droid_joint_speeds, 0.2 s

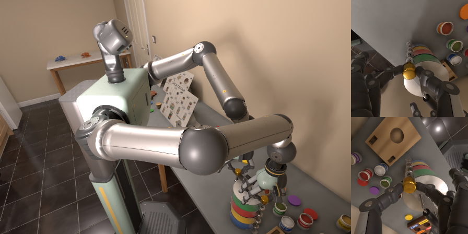R joints 108 26 -118 80 -73 20 -38, 614 -201 1023, -2 1 -100, -100 0 2, 19, tips 0 -19 144, 23 77 145, 0 18 146, -23 79 145. L joints 117 -9 -126 81 -53 32 -10, 537 -76 1021, 0 -1 -100, 98 -20 0, 19, tips 0 19 144, 23 -78 145, 0 -17 145, -23 -78 145. Torso joints 798. Base. Camera 392 -649 1665, -15 82 -55, 99 13 -7

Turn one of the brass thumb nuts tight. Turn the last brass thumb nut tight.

[0.00, 0.00, 0.00, 0.00, 0.00, 0.00, 0.00, 0.95, 0.000, -0.145, 0.079, 0.000, 0.000, 0.000, 0.000, 0.217, 0.145, 0.000, 0.000, 0.000, 0.00, 0.00, 0.00, 0.00, 0.00, 0.00, 0.00, 0.96, 0.000, 0.157, 0.083, 0.000, 0.000, 0.000, 0.000, -0.211, 0.139, 0.000, 0.000, 0.000, 0.000, 0.000, 0.000, 0.00]
